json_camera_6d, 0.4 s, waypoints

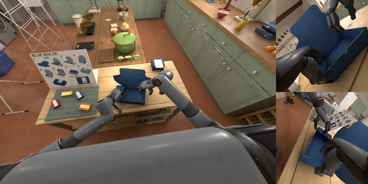R 59 6 709, 1 52 85, -97 -20 14, 52, tips 17 13 124, 27 81 125, 6 82 125, -16 81 121. L -144 41 721, -1 28 96, -30 92 -27, 47, tips 16 -15 124, 26 -78 125, 6 -78 125, -15 -79 121. Head -8 59. Camera 1493, 0 -52 -85
{"right": {"position": [0.059, 0.006, 0.709], "rotation": [-0.243, 0.827, -0.507, -0.970, -0.201, 0.136], "gripper": 0.052, "thumb": [0.017, 0.013, 0.124], "index": [0.027, 0.081, 0.125], "middle": [0.006, 0.082, 0.125], "ring": [-0.016, 0.081, 0.121]}, "left": {"position": [-0.144, 0.041, 0.721], "rotation": [0.955, 0.289, -0.072, -0.297, 0.917, -0.267], "gripper": 0.047, "thumb": [0.016, -0.015, 0.124], "index": [0.026, -0.078, 0.125], "middle": [0.006, -0.078, 0.125], "ring": [-0.015, -0.079, 0.121]}, "head": [-0.140, 1.027]}

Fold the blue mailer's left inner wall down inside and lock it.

{"right": {"position": [0.047, 0.016, 0.730], "rotation": [-0.208, 0.834, -0.511, -0.978, -0.172, 0.119], "gripper": 0.052, "thumb": [0.017, 0.013, 0.124], "index": [0.027, 0.081, 0.125], "middle": [0.006, 0.082, 0.125], "ring": [-0.016, 0.082, 0.121]}, "left": {"position": [-0.147, 0.048, 0.730], "rotation": [0.956, 0.282, -0.077, -0.292, 0.910, -0.295], "gripper": 0.046, "thumb": [0.016, -0.015, 0.124], "index": [0.026, -0.078, 0.125], "middle": [0.006, -0.077, 0.127], "ring": [-0.016, -0.079, 0.121]}, "head": [-0.140, 1.027]}
